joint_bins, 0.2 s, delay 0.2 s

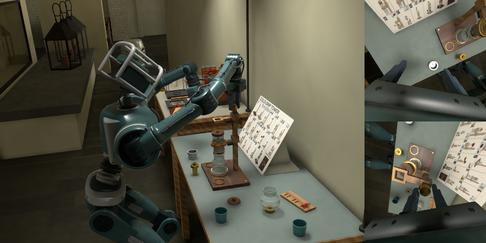R joints 118 0 -90 50 113 -108 -67, 503 10 345, -1 0 -100, 85 52 -1, 33. L joints 106 69 -76 116 105 -99 13, 400 277 269, 20 -15 -97, -61 -79 0, 92. Torso joints 252. Base. Camera 49 -1575 897, 12 93 -35, 99 -16 -7

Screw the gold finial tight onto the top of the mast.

127 128 131 128 126 127 47 77 128 128 128 128 128 128 128 213 128 128 128 128
